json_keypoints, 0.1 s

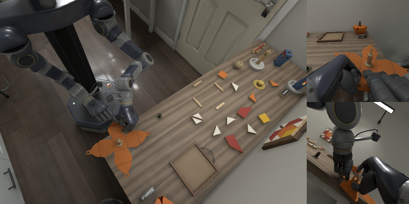R 530 -20 62, 78 19 -60, 58 14 80, 21, tips 14 22 124, 15 72 125, 6 44 74, -10 40 66, -21 39 60. L 582 -3 13, 12 -57 -82, -98 -20 -1, 0, tips 21 -44 80, 17 -48 125, 6 -43 75, -10 -40 66, -22 -38 60. Base. Camera 839 -81 802, -33 34 -88, 59 80 8
{"right": {"points": [437.0, -43.2, 134.3, 518.1, -22.8, 45.9, 542.1, -16.9, 78.9], "thumb": [14.5, 21.8, 123.9], "index": [15.1, 72.3, 125.4], "middle": [6.0, 43.8, 74.0], "ring": [-9.6, 40.1, 66.2], "little": [-21.2, 39.3, 59.7]}, "left": {"points": [567.3, 64.7, 111.3, 571.9, -5.2, 13.3, 591.5, -1.2, 13.5], "thumb": [21.0, -44.0, 80.2], "index": [17.2, -47.7, 124.5], "middle": [5.8, -43.2, 74.6], "ring": [-10.2, -39.8, 66.3], "little": [-22.3, -38.5, 59.6]}, "base": [0.0, 0.0, 0.000]}

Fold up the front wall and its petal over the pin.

{"right": {"points": [415.8, -39.9, 137.3, 496.4, -19.8, 48.2, 521.0, -13.7, 81.7], "thumb": [15.5, 20.8, 123.9], "index": [14.7, 72.4, 125.9], "middle": [5.9, 43.8, 73.9], "ring": [-9.6, 40.1, 66.3], "little": [-20.9, 38.7, 59.1]}, "left": {"points": [568.2, 64.2, 108.0, 572.3, -5.1, 9.6, 591.9, -1.1, 9.6], "thumb": [21.6, -44.4, 80.3], "index": [16.3, -51.3, 125.4], "middle": [5.9, -43.2, 74.6], "ring": [-10.2, -39.8, 66.2], "little": [-22.3, -38.5, 59.5]}}
